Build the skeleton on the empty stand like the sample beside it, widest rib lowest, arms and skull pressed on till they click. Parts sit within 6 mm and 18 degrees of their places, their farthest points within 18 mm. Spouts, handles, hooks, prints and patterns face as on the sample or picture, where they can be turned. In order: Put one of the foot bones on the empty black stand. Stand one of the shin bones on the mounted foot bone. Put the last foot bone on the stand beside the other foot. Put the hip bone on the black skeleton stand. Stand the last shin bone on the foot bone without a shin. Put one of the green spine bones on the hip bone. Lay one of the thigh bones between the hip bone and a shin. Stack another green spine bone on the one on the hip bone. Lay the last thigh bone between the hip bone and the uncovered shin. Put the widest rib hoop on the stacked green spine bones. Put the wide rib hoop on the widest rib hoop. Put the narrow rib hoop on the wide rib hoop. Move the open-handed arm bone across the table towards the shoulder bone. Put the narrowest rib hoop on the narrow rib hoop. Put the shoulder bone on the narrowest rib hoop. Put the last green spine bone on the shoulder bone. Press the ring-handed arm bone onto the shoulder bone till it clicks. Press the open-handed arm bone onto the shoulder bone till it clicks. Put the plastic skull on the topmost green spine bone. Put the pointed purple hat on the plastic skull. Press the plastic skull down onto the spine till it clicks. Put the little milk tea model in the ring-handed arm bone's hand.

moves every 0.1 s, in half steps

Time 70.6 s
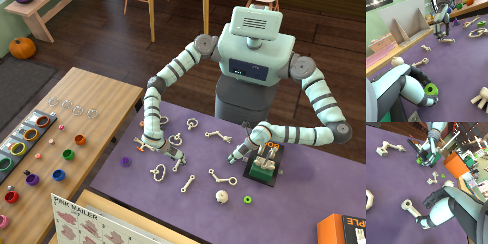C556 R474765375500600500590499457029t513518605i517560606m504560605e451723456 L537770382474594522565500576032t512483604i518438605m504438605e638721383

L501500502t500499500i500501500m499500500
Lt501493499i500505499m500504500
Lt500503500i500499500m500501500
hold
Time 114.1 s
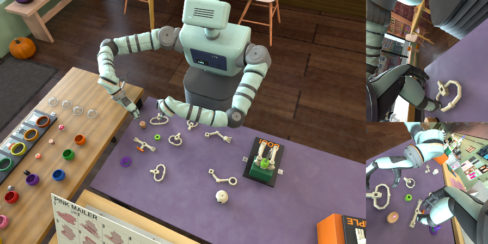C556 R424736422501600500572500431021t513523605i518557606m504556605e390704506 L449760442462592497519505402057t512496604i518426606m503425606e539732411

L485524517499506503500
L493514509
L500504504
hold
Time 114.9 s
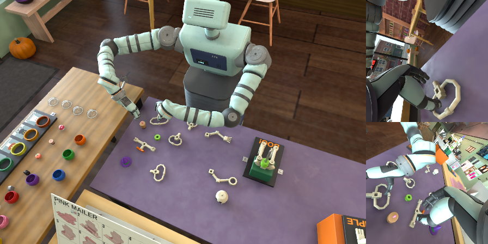C556 R424736422501600500572500431021t513523605i518557606m504556605e390704506 L447767444461592498516505401052t512492605i518427606m504429606e537736415

L503518501t500498500i500502500
L503510501
L503504501i500502500
Li500502500
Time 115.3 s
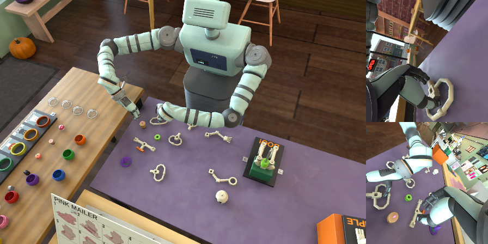C556 R424736422501600500572500431021t513523605i518557606m504556605e390704506 L447770444461592498516505401048t512491604i518429606m504431606e537738415

Lt500499500i500499500
Lt501494499i500502499m500502499
Lt501487499i500506499m500505499
Lt499499500i500505500m500497500
Lt500495500i500507500
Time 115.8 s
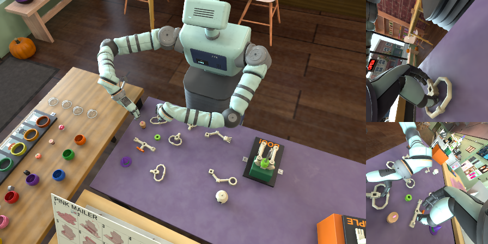C556 R424736422501600500572500431021t513523605i518557606m504556605e390704506 L447771444461592498516505401039t513485604i518432605m504434605e537738415

Lt501494500i501506500
Lt502489500
Lt502488500i500505500
Lt503486499
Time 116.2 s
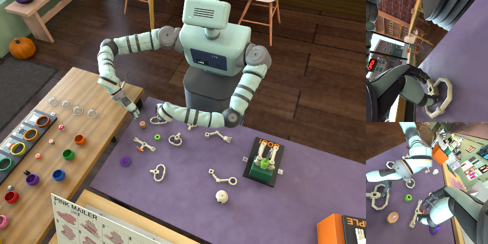C556 R424736422501600500572500431021t513523605i518557606m504556605e390704506 L447770444460592498516505401041t512484605i519432606m503429605e537738415

hold
Lt502491499
hold
hold
L507486497
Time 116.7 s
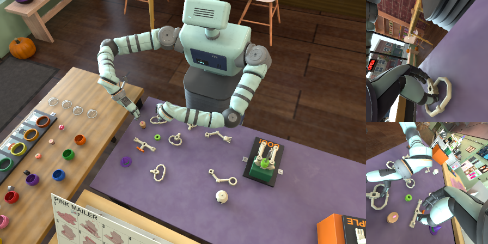C556 R424736422501600500572500431021t513523605i518557606m504556605e390704506 L447770444460592498516505401040t513482605i519431606m503429605e537738415

L516470492
L531458480500492500500
L548452469500482500500
L561450459500472500500
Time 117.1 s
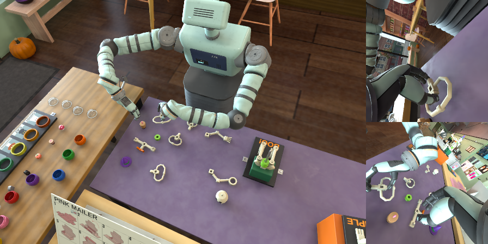C556 R424736422501600500572500431021t513523605i518557606m504556605e390704506 L452764441461592496520505402040t513482606i519431606m503429605e544735410

L570450454500466500500
L570454454502464499500
L565460458502464499500
L561464459500464500500
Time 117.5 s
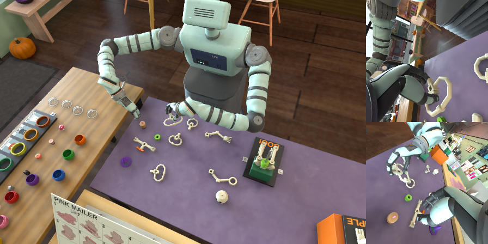C556 R424736422501600500572500431021t513523605i518557606m504556605e390704507 L468753429463592485548505412040t513482606i519431606m503429605e562730403

L558466462500464500500
L556468463500464500500
L555470464501464497500
L551470465502462499500
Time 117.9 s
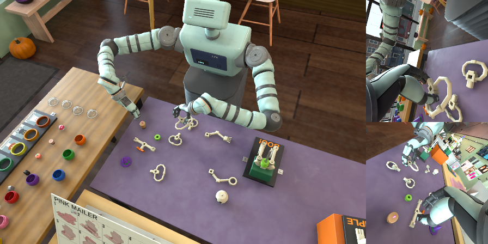C556 R424736422501600500572500431021t513523605i518557606m504556605e390704507 L479747421468592477568505427040t513482606i519431606m503429605e578724401

L549470466500462500500
L550472468499464498500
L548472469500464500500
L547472467500464500500
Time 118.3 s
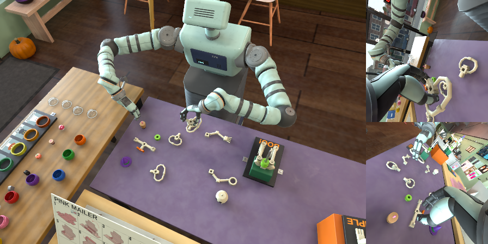C556 R424736422501600500572500431021t513523605i518557606m504556605e390704507 L491741412477592468588505453040t513482606i519431606m503429605e590718401

L548472469499464498500
L546472469499462498500
L544472470500462500500
L544474470500464500500e535478512
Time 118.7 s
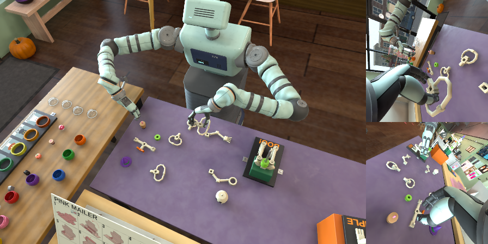C556 R424736422501600500572500431021t513523605i518557606m504556605e390704506 L502735405487592463598505479040t513482606i519431606m503429605e600710404

L545474467500464500500
L545474467500464500500
L546472469499464498500
L546472469499462498500
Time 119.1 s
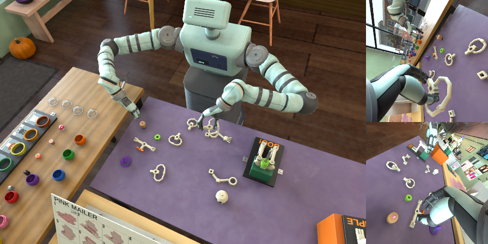C556 R424736422501600500572500431021t513523605i518557606m504556605e390704506 L512730397498592461600505507040t513482606i519431606m503429605e608703407

L545472467500462500500
L545472467500464500500
L545472467499464498500
L547472467499462498500
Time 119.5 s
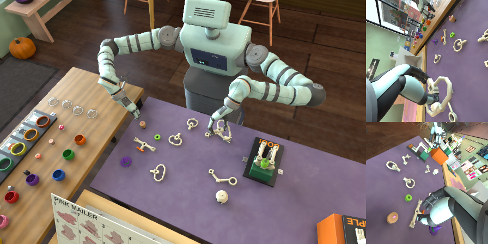C556 R424736422501600500572500431021t513523605i518557606m504556605e390704506 L522724390509592462594505535040t513482606i519431606m503429605e613696411

L549472466500462500500
L549470466498464501500
L551470465497464499500
L552470463499462498500
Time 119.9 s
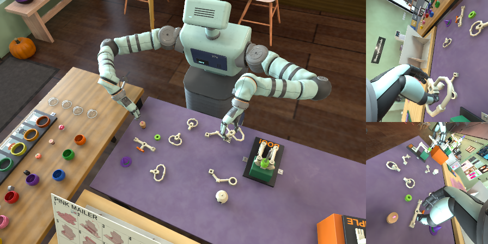C556 R425736422501600500572500431021t513523605i518557606m504556605e390704506 L534718382520592466580505560040t513482606i519431606m503429605e617691415

L553468460500462500500
L557468459500464500500
L561468457499464498500
L567468452499462498500
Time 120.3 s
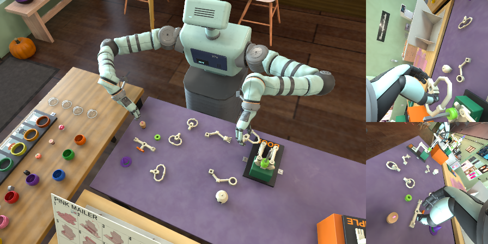C556 R424736422501600500572500431021t513523605i518557606m504556605e390704506 L545713373527592473563505578040t513482606i519431606m503429605e619687418

L570472449500464500500
L571482451500468500500
L566494455497474499500
L545510467497482499500
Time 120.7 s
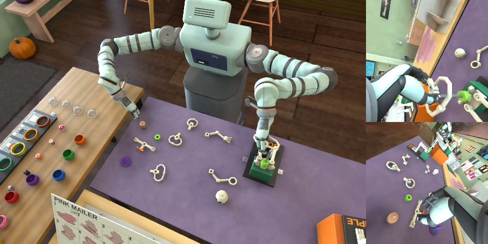C556 R425736422501600500572500431021t513523605i518557606m504556605e390704506 L560708362533592481540504591040t513482606i519431606m503429605e622686421

L525520482499488498500
L510518494
L503508501
hold
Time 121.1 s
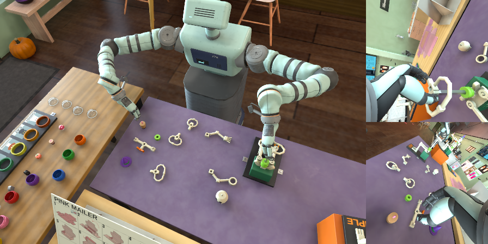C556 R425736422501600500572500431021t513523605i518557606m504556605e390704506 L565712358535592483533504594040t513482606i519431606m503429605e623687421

hold
hold
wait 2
L499496503
L497496503
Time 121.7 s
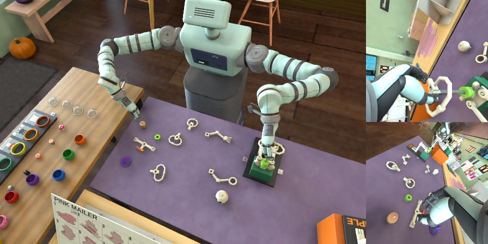C556 R425736422501600500572500431021t513523605i518557606m504556605e390704506 L565712358536592483533504594040t513482606i519431606m503429605e623687421

hold
hold
hold
L507498508500498500500
L513498512499496498500
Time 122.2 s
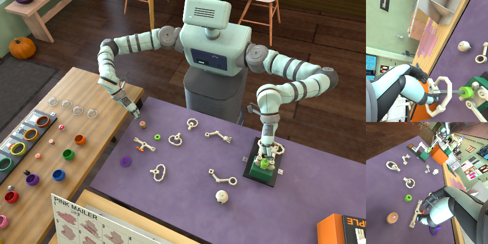C556 R425736422501600500572500431021t513523605i518557606m504556605e390704506 L565712359536592483533504594040t513482606i519431606m503429605e623686421

L510500509
L504502505500498500500
L501504502
L501506502
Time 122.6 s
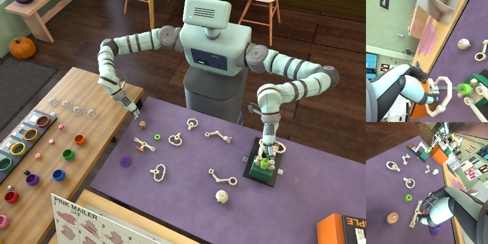C556 R425736422501600500572500431021t513523605i518557606m504556605e390704506 L567714360537592484531504595040t513482606i519431606m503429605e624686422

L501506502
L501504502
L501508502
L501514502
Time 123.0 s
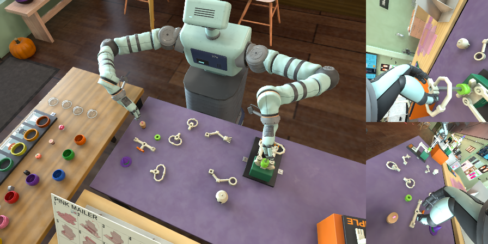C556 R425736422501600500572500431021t513523605i518557606m504556605e390704506 L567716360537592484531504595040t513482606i519431606m503429605e624687422

L501524502
L501534502
L499546503
L501554502
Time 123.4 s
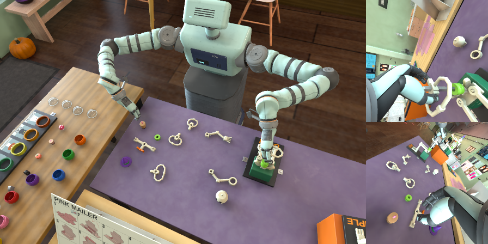C556 R425736422501600500572500431021t513523605i518557606m504556605e390704506 L566724360537592484531504595040t513482606i519431606m503429605e625688423

L501554502
L501546502
L501532502
L501522502
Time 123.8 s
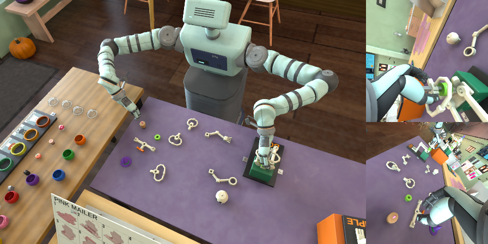C556 R425736422501600500572500431021t513523605i518557606m504556605e390704506 L567735360537592484531504595040t513482606i519431606m503429605e625691422

L501514502
L499508503
hold
L501498502
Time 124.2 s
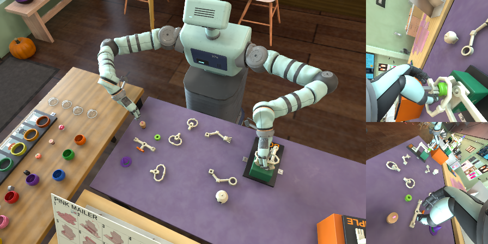C556 R425736422501600500572500431021t513523605i518557606m504556605e390704506 L566737360537592484531504595040t513482606i519431606m503429605e625692422

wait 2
L500496500t500500499i500504500
L499496498t500499500i500500501
Lt500501500i500499500m500499500
L499494498i500498500m500498500
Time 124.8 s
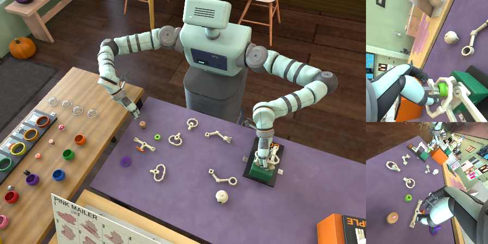C556 R425736422501600500572500431021t513523605i518557606m504556605e390704506 L566737359536592484531504595043t513485606i519431607m503429605e625692422

L496482500t500501500i500497500m500497500
L487468501500502500500t500501500i500496500m500496500
L465464503500506500500t500510499i500491499m500492500
L438468507500512500500t500512499i499493499m500494500
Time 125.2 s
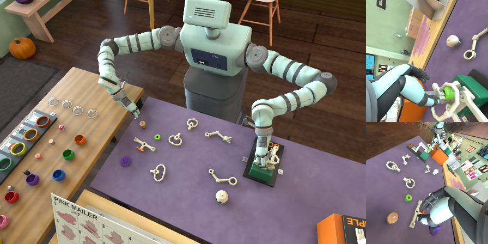C556 R425736422500600500572500431021t513523605i518557606m504556605e390704506 L562732359536592483533504594052t513489606i519425606m503424605e623692419

L416482509500520500500t500508499i499497499m500498500
L402498508500526500500i499501500m500502500
L400512507500530500500i500503500m500504500
L400520509500532500500t500499500i500503500m500504500
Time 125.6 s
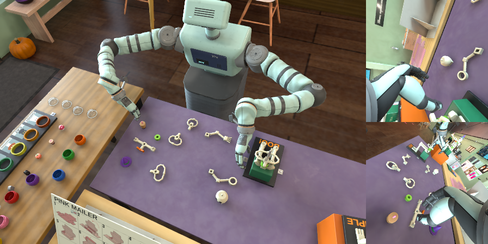C556 R424736422501600500572500431021t513523605i518557606m504556605e390704506 L542732360533592477550503586061t513497605i518423606m503423605e611698410

L401524511499534503500
L403528510499536503500
L407528508501538502500e446534476
L409528508501540502500
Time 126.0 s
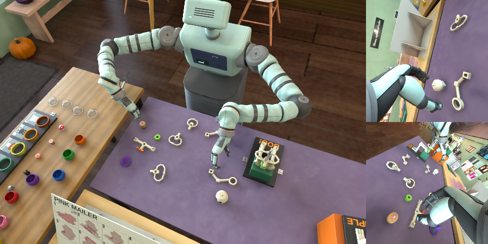C556 R424736422500600500572500431021t513523605i518557606m504556605e390704507 L520738361525592470571503570058t513496605i518425606m503425605e599706403

L411526509499538503500
L411526509499538503500
L412528506498538501500
L412528506498538501500
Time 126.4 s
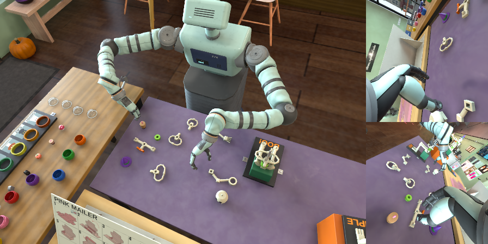C556 R424736422501600500572500431021t513523605i518557606m504556605e390704507 L501744362516592464587504550058t513496605i518425606m503425605e586713400

L409528508501538502500
L409528508501538502500
L406528506499538503500
L403528505499536503500
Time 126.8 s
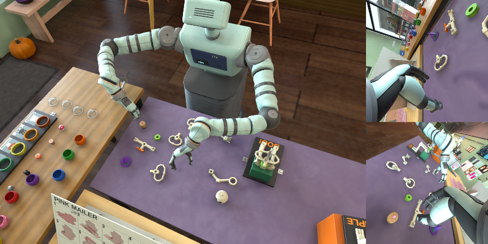C556 R424736422501600500572500431021t513523605i518557606m504556605e390704507 L477751364504592461598504519058t513496605i518425606m503425605e570719399

L405530505499532503500
L408532506499530503500
L414530505499526503500
L422528504501520502500
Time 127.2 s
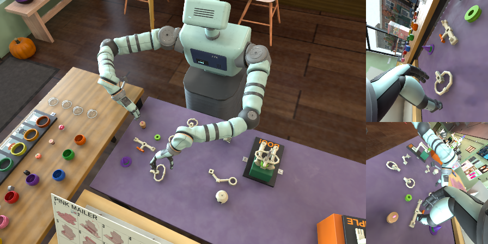C556 R424736422501600500572500431021t513523605i518557606m504556605e390704507 L458758365496592461600504499058t513496605i518425606m503425605e551722403

L441522503501512502500
L463518504498508501500
L484510502
L496504501
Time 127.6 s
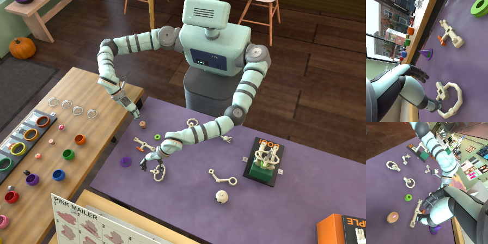C556 R424736422501600500572500431021t513523605i518557606m504556605e390704507 L446764366492592462599504489058t513496605i518425606m503425605e539723408

hold
hold
hold
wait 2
L507496502
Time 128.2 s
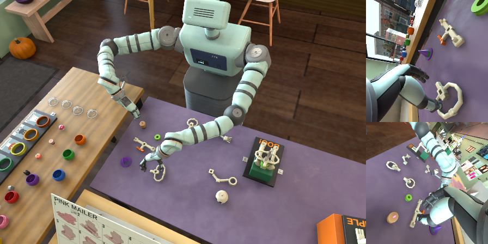C556 R424736422501600500572500431021t513523605i518557606m504556605e390704507 L446764365492592462599504489058t513496605i518425606m503425605e539723408

hold
hold
hold
L503510503t500496500i500504500m500505500
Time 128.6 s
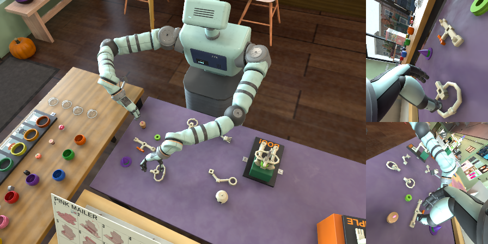C556 R424736422501600500572500431021t513523605i518557606m504556605e390704507 L446764365492592462599504489058t513496605i518425606m503425605e539723408

L504522500499500503500
L504522500t500496500i500504500m500505500
L503518503t500501500i500500499m500501500
L503510503t500495500i500503500m500502500
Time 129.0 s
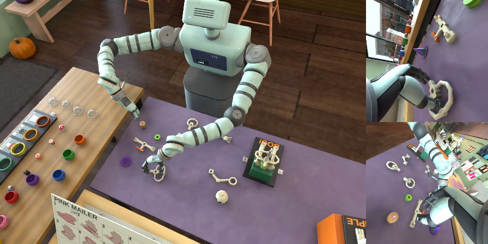C556 R424736422501600500572500431021t513523605i518557606m504556605e390704507 L446770365491592462599505489050t513493605i518429605m503430605e539726409

L503502501t500499500i500502500m500501500
Lt500497500i500503501m500502500
Lt500490499i500508499m500504499
L505496502t500499500i500501500m500500499
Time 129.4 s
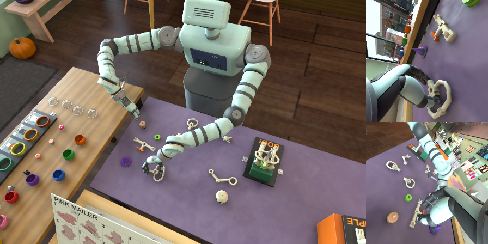C556 R424736422501600500572500431021t513523605i518557606m504556605e390704507 L446770365491592462599505489041t513487605i518434605m504434605e539726409

Lt500502500i500498500m500499500
Lt501495500i500506500m500495500
Lt501493500
Lt501493500i500507500m500498500
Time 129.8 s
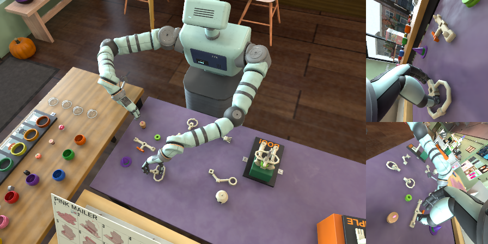C556 R424736422501600500572500431021t513523605i518557606m504556605e390704507 L446770365491592461599505489042t513487605i518435606m503429605e539726409

Lt501489499i500508499
Lt502486498
Lt502485498i500508499
Lt502484498
hold
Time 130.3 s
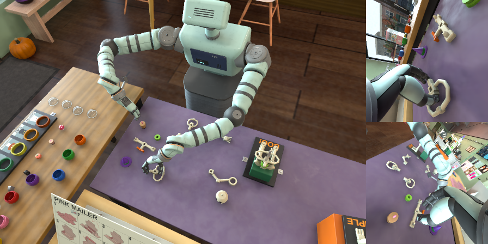C556 R424736422501600500572500431021t513523605i518557606m504556605e390704507 L446770365491592461599505489040t513484605i519433606m503429605e539726409

hold
hold
L503482503
L503466503500498500500
L504446505500490500500
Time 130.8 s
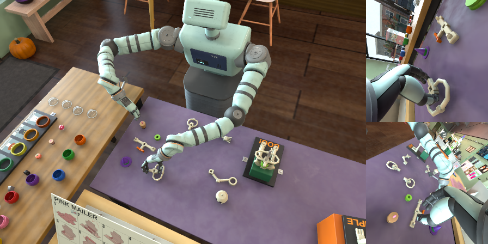C556 R424736422501600500572500431021t513523605i518557606m504556605e390704507 L446767365491592461599505490040t514483605i519432606m503429605e539725408

L507430508500482500500
L509422512500472500500e508458486
L511420517500466500500e504454488
L514426518500466500500e502458493
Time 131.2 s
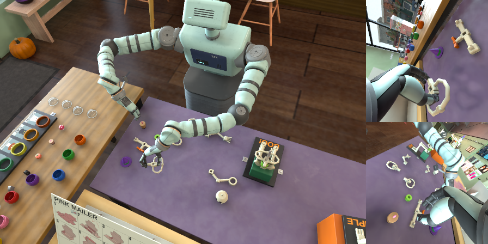C556 R424736422501600500572500431021t513523605i518557606m504556605e390704507 L448751367499592460599505510040t514483605i519432606m503429605e542716405

L516432519503464501500
L517438521503464501500
L519442522500464500500
L520444524500464500500
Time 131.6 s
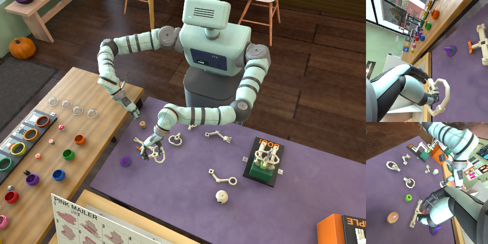C556 R424736422501600500572500431021t513523605i518557606m504556605e390704507 L451738371509592462593505536040t514483605i519432606m503429605e542708404

L521448526500464500500
L522450528500464500500
L524452529502464499500
L526456533501466497500
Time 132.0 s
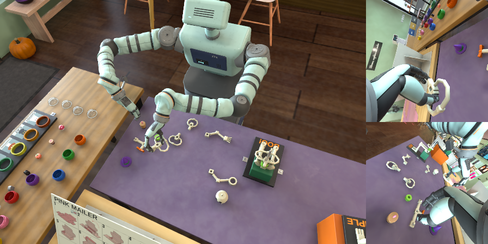C556 R424736422501600500572500431021t513523605i518557606m504556605e390704507 L456727377519592466580505560040t514483605i519432606m503429605e540701405

L528458534499464498500
L530458538500464500500
L533458541500464500500
L536458544502464499500
